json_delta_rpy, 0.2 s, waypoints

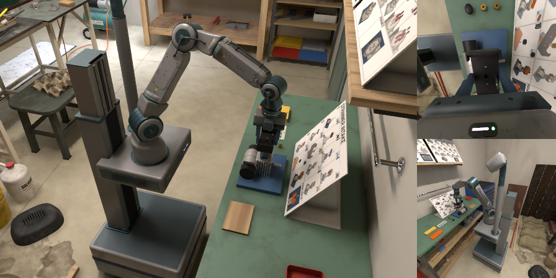R 540 40 176, 0 1 -100, 100 2 0, 58. Base. Camera 621 -967 987, -23 74 -63, 96 30 0

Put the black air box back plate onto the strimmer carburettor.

{"arm": {"position": {"x": -0.7, "y": -0.1, "z": -9.9}, "rotation": {"roll": 0.0, "pitch": 0.3, "yaw": 0.2}, "grip": 0.49}, "base": {"forward": 0.0, "left": 0.1, "turn_left": 0.0}}
